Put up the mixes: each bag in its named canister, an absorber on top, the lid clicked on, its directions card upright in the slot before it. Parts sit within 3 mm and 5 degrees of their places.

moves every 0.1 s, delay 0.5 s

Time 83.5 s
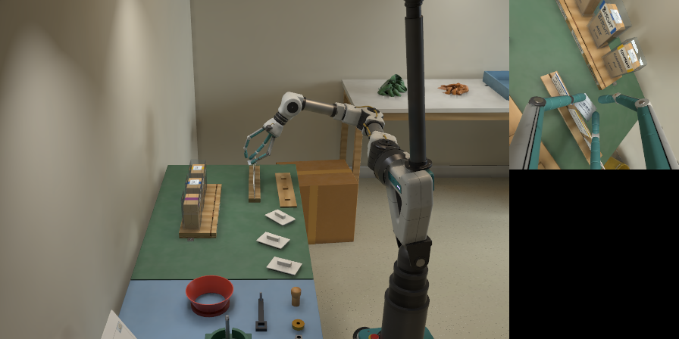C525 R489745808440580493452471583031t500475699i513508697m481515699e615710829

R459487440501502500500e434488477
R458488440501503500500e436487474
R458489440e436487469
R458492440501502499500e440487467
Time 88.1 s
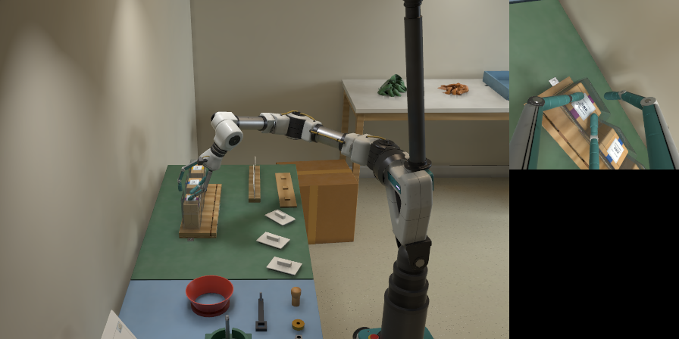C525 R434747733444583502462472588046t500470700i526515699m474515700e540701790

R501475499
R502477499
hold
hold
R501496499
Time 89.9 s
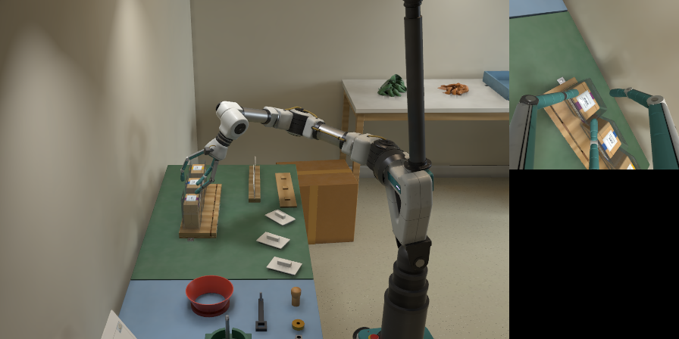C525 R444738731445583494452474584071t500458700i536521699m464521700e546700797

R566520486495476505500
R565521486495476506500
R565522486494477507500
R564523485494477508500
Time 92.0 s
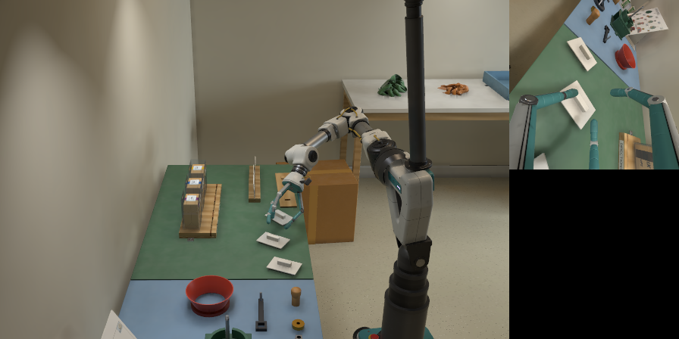C525 R517765711458559432411460520071t500458700i536521699m464521700e603709828

hold
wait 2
R498508494
R495516490
R493523487
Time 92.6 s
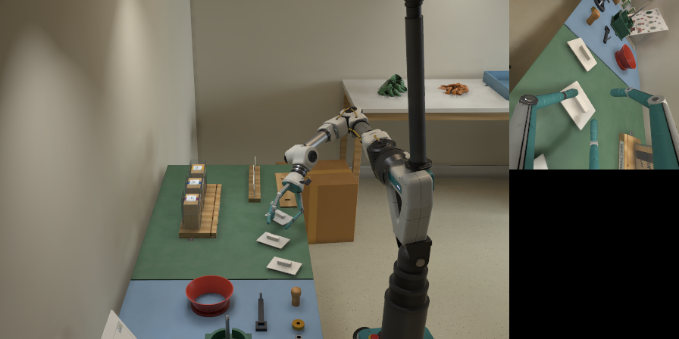C525 R517765710458559431411460519071t500458700i536521699m464521700e603710828

R493524486
R494521487
R496517489
R498512492
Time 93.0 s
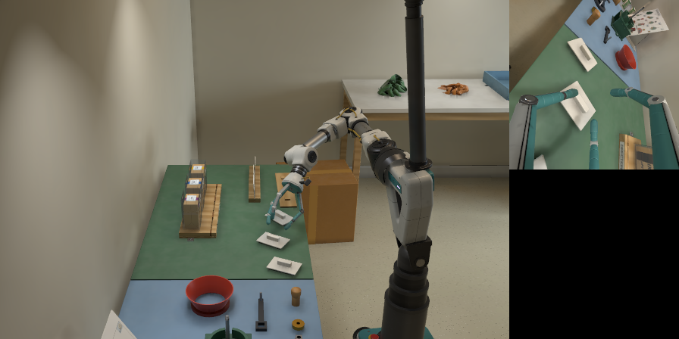C525 R516767709458559431411460519071t500458700i536521699m464521700e601710828

hold
hold
Rt500499500
hold
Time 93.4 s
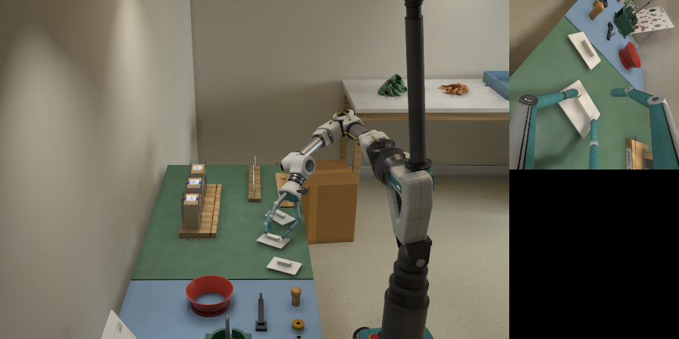C525 R513775706459559431410460519071t500458700i536521699m464521700e594713826

hold
Rt500506500i495497500m505497500
Rt500511500i491494500m510494500
Rt500512500i490494500m510494500
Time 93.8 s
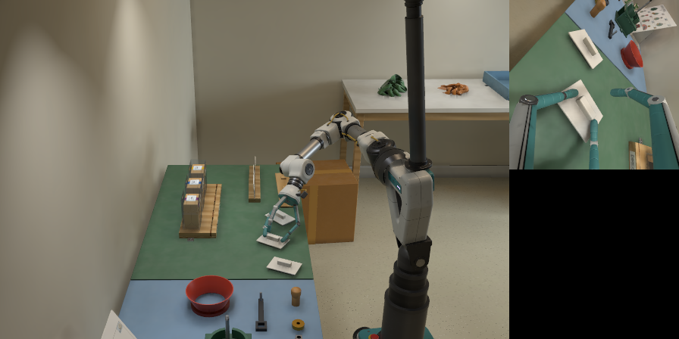C525 R513776705459559431410460519071t500459700i536521699m464521700e593714826

Rt500512500i490494500m511494500
Rt500499499i490495500m499499499
Rt500504498i497499499m506493497
Rt500508497i495497498m511489496
Rt500510498m512492497
R501492498500502500500t500510499i496498499m511491498
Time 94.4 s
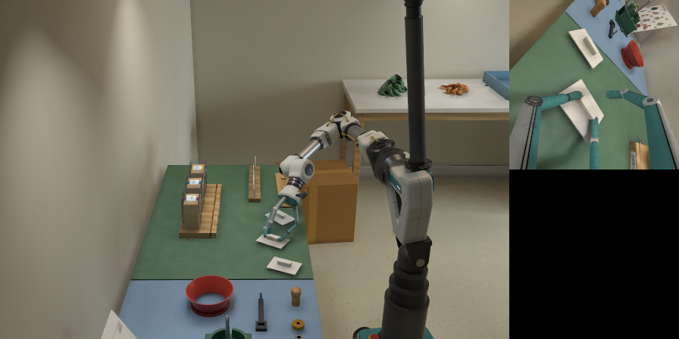C525 R513777705459559431410460519051t500468700i526515699m471519701e593714826

R499480499501504499500
R492465501502507498500m509488498
R481454504504512497500t500509498
R469449508505517496500
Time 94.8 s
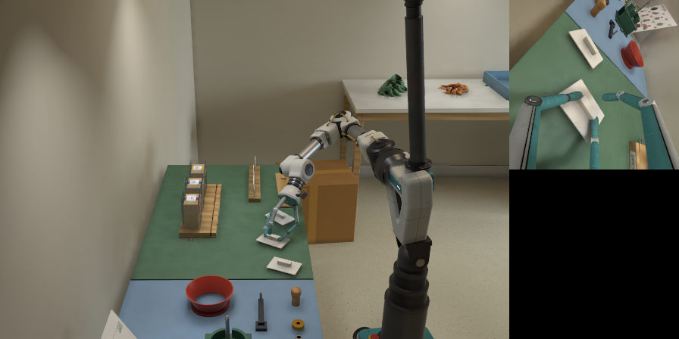C525 R513777705458559431410460519045t500468699i519511698m472519699e593714826

R459450511505520495500e472493492
R451453514505522496500m509487497e466491489
R447457516504523497500
R445460517503523498500
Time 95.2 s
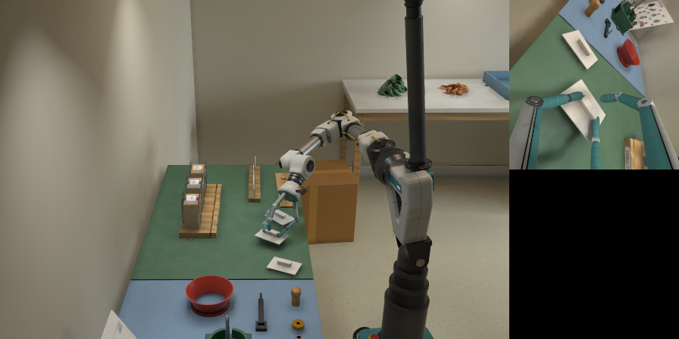C525 R510767706454562436411461526044t500469699i517510697m472520700e592713826

R444463517503523499500
R443465517502523500500
R442468517502523501500
R441470518501523502500
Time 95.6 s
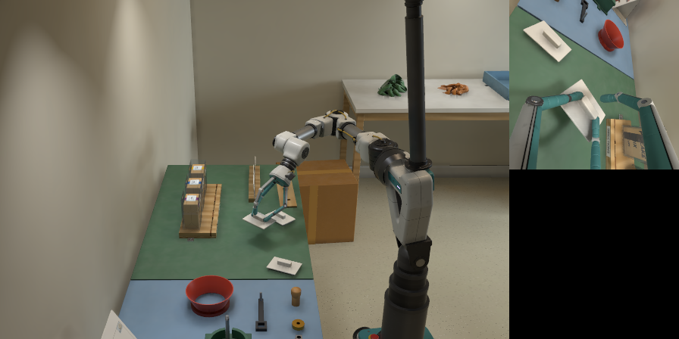C525 R496755711446567449416464541044t500469699i517510697m472520700e582710823

R440472518500523503500e466488478
R440474518500523504500m509486497
R439476518500523506500
R440480518499522507500
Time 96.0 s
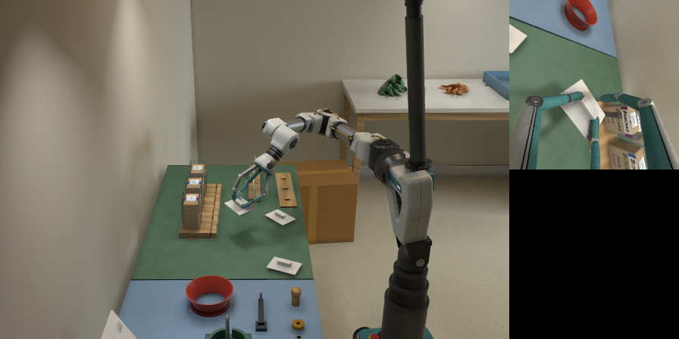C525 R477744717436569465428464559044t500469699i517510697m472520700e570708817

R440485518499521507500
R448491516499518507500
R460499512499515506500
R474504507499510505500
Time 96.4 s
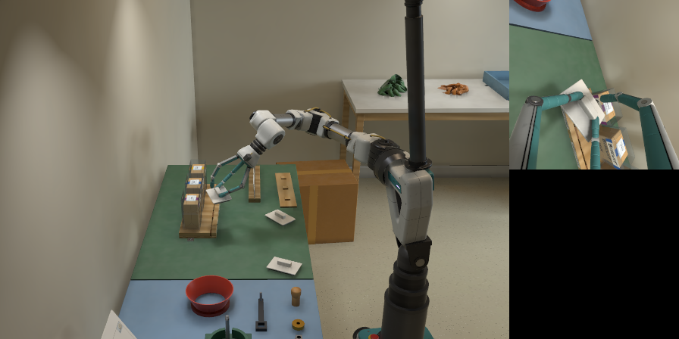C525 R457736724428567482446462575044t500469699i517510697m472519700e559704809

hold
hold
hold
hold
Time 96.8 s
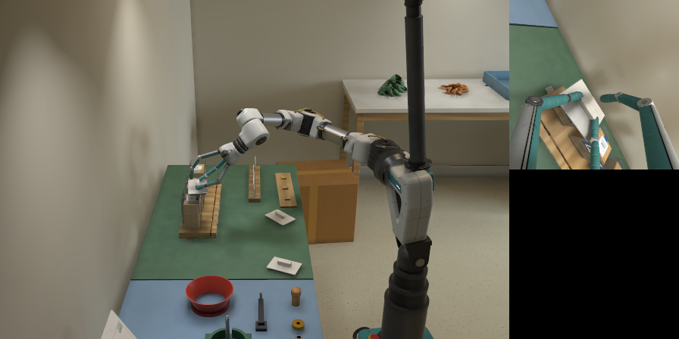C525 R438733731421561498467460585044t500469699i517510697m471519700e550703802

hold
hold
R501498500
hold
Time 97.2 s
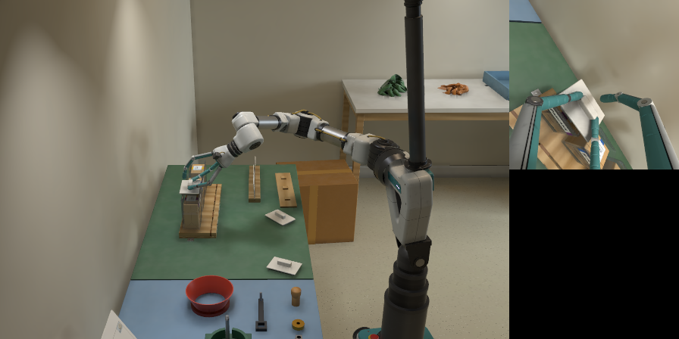C525 R435734732420559500470460587044t500469699i517510697m471519700e549704801

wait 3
R501503499500501499500
R501507499499502497500m508486497
R501510499
R501510499
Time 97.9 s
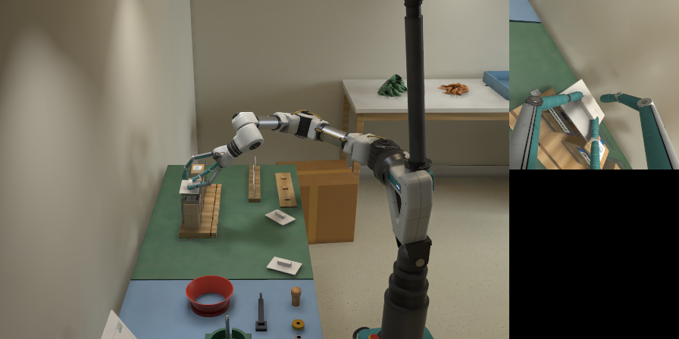C525 R435734732419559500470460587044t500469699i517510697m471519700e549704801

R502509499
R502509499
R502511499m511488497
R501513499
R501515499
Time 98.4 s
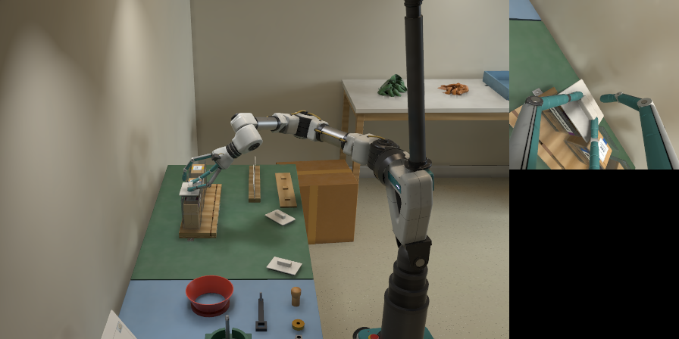C525 R435737732421561501471461587044t500469699i517510697m470518700e548705800

R501516499
R501520500
R500524500
R500523502m510488498
